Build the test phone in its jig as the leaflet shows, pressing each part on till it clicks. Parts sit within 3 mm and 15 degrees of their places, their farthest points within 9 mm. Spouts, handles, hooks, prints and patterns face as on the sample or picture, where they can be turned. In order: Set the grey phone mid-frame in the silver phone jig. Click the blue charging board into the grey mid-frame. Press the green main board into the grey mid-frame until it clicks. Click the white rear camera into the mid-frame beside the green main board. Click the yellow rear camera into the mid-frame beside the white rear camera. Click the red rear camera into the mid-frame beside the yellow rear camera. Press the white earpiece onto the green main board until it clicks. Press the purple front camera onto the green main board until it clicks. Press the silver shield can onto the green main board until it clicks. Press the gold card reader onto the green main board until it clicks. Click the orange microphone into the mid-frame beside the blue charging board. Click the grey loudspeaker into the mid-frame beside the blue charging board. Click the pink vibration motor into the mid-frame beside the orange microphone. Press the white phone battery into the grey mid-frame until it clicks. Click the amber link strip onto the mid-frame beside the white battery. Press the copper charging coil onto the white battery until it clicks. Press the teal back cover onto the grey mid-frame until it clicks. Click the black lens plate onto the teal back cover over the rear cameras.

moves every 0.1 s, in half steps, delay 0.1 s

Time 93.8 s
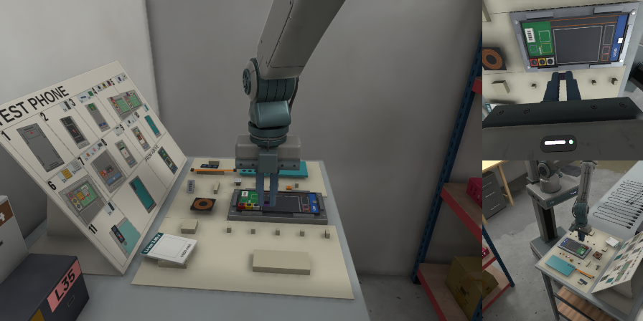C526 R510585383501600499600499492011e534470318

R453510553e483548538
R466512538
R482510519
hold
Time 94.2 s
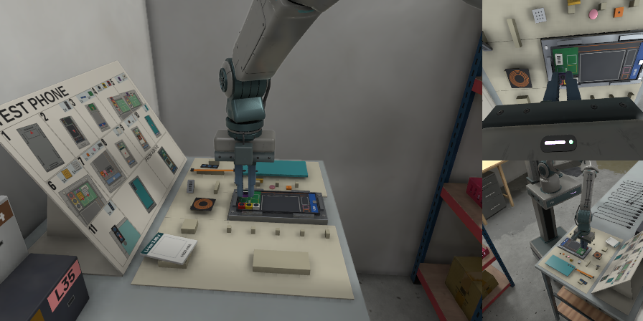C526 R501587393501600499600499491011e530480325

hold
hold
hold
R501508502501502502500
R501516502
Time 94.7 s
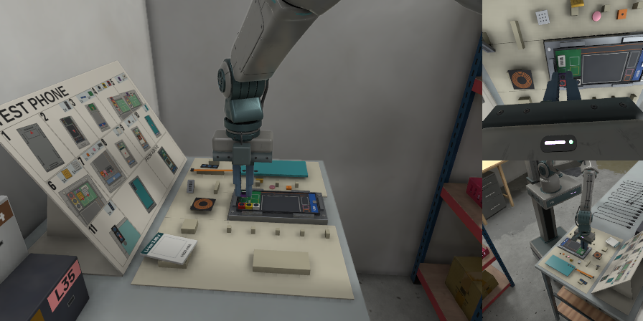C526 R501587393501600499600499491011e530480326

R501522502
R501520502
R500518500
R500518500
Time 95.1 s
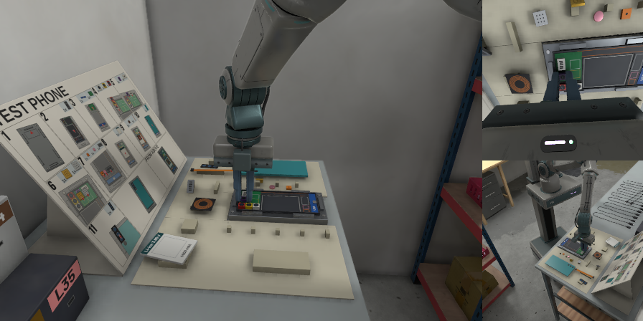C526 R501591394500600500600500490011e529482327

hold
hold
R500508500
R500502500499500498510
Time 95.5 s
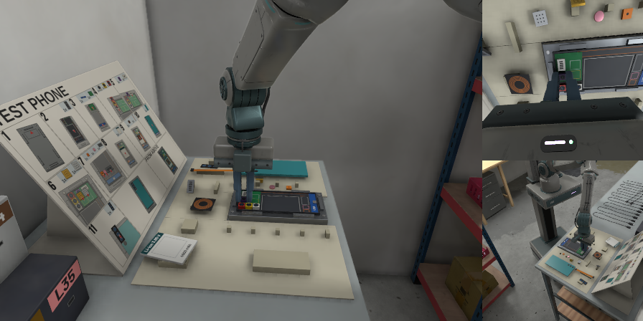C526 R501591394500600500600500490011e529482327

R500500500500500500505
R500500500500500500500
hold
hold
